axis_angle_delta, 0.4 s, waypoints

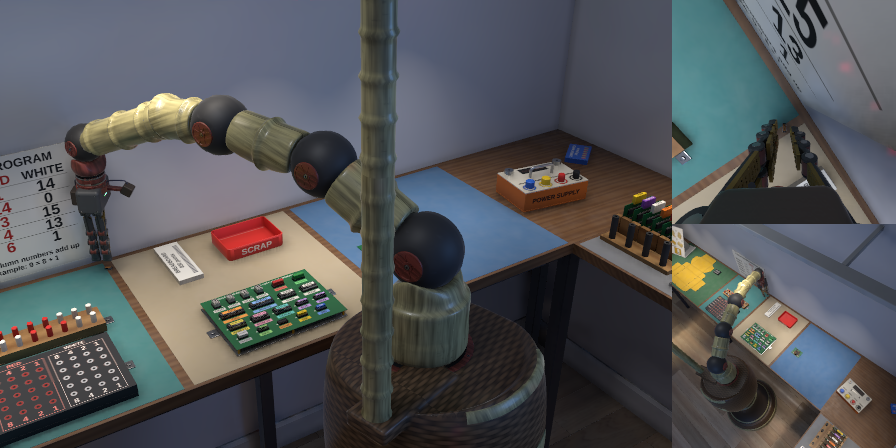R 862 140 58, 6 -1 -100, 68 -73 5, 19. Base. Camera -607 888 990, 60 -63 -49, -73 -69 -1

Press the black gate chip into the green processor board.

position: 0.1 -0.1 -1.4; rotation: 0.19 -0.98 -0.09 0.6
base: 0.0 0.0 0.0
